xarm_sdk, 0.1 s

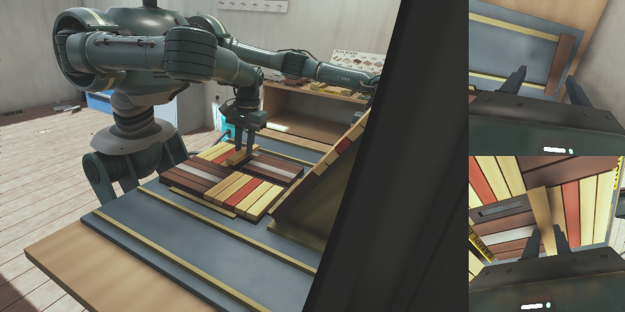R 319 66 79, 0 0 -100, -100 1 0, 27. L 623 269 77, -1 0 -100, 100 0 -1, 77. Base. Camera 706 -634 436, -46 77 -43, 84 54 6
right.set_servo_cartesian([318.8, 65.6, 79.1, 180.0, 0.1, -90.6])
right.set_gripper_position(208)
left.set_servo_cartesian([623.3, 269.4, 76.9, -179.5, 0.2, 90.1])
left.set_gripper_position(592)
base.move(0.0, 0.0, 0.0)

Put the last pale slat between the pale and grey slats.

right.set_servo_cartesian([319.7, 71.3, 76.1, 180.1, 0.4, -90.6])
right.set_gripper_position(147)
left.set_servo_cartesian([623.2, 269.5, 77.3, -179.6, 0.1, 90.1])
base.move(0.2, -0.1, 0.0)
